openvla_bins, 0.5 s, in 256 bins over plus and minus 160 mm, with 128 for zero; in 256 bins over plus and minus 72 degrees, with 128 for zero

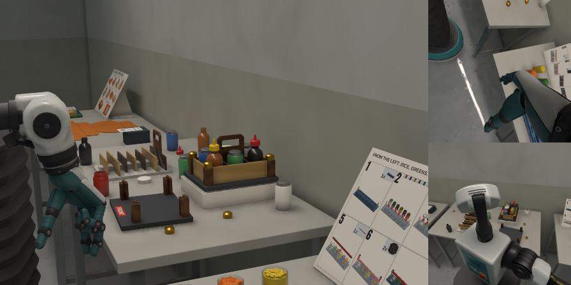R -255 178 1010, -12 97 -19, 53 23 82, 96, tips 15 -12 123, 23 106 124, 6 106 125, -10 41 66, -21 39 60. Base. Camera 1431, -2 -97 -23

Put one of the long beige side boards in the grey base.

134 136 174 147 85 114 255 128 128 128 128 128 128 128 128 128 128 128 128 128 128 128 128 128 128
